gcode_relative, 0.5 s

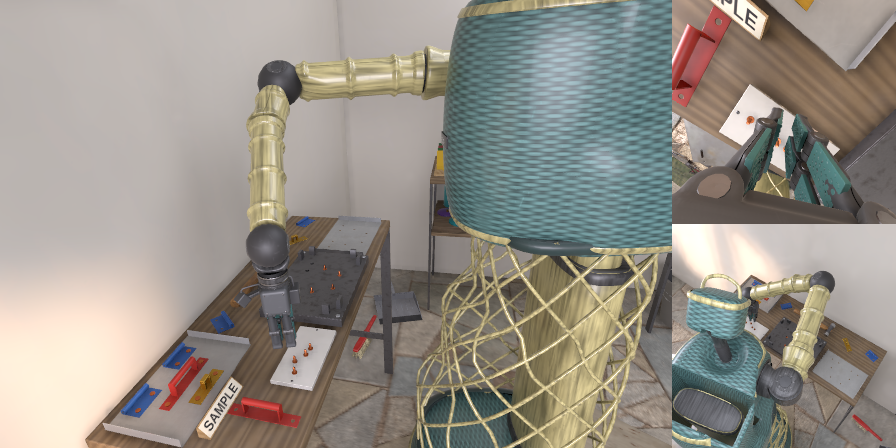R 579 203 72, -1 -1 -100, 12 -99 1, 15. Base. Camera 383 908 664, 8 -91 -41, -100 -5 -8

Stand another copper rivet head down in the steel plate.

G91 G1 X1.7 Y14.6 Z-17.9
